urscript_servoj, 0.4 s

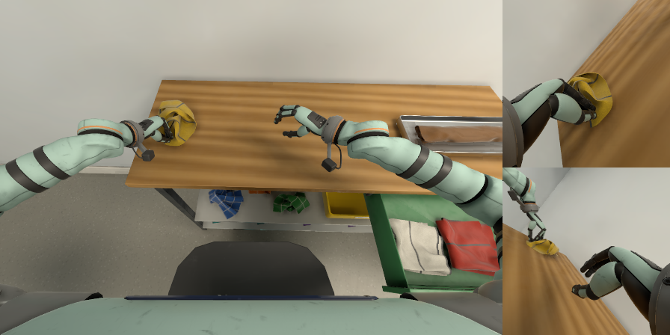R joints 34 59 -42 122 47 -21 32, 465 -82 946, 31 55 -77, 57 55 62, 26, tips 13 20 105, 18 59 105, 4 59 105. L joints 27 68 -36 119 49 -53 60, 486 253 870, 17 -12 -98, -95 26 -20, 0, tips 13 -33 105, 18 -43 106, 3 -45 105. Torso joints 247. Base. Head 0 55. Camera 126 1 1354, 47 0 -88, 0 -100 0
servoj([0.5849, 1.0219, -0.7396, 2.1257, 0.8246, -0.3669, 0.5658]) # right
rq_move(172) # right
set_thumb([0.013, 0.020, 0.105]) # right
set_index([0.018, 0.059, 0.105]) # right
set_middle([0.004, 0.059, 0.105]) # right
servoj([0.4631, 1.1911, -0.6212, 2.0811, 0.8614, -0.9245, 1.0558]) # left
rq_move(255) # left
set_thumb([0.013, -0.033, 0.105]) # left
set_index([0.018, -0.043, 0.106]) # left
set_middle([0.003, -0.045, 0.105]) # left
set_torso([0.247])
set_base([0.000, 0.000, 0.0000])
set_head([0.0007, 0.9586])

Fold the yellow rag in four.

servoj([0.5840, 1.0217, -0.7394, 2.1259, 0.8239, -0.3670, 0.5657]) # right
rq_move(174) # right
servoj([0.4835, 1.2240, -0.6046, 2.1235, 0.9081, -0.9637, 1.0829]) # left
set_thumb([0.012, -0.041, 0.104]) # left
set_index([0.018, -0.040, 0.104]) # left
set_middle([0.003, -0.039, 0.105]) # left
set_base([0.000, 0.000, 0.0002])
set_head([-0.0009, 0.9591])
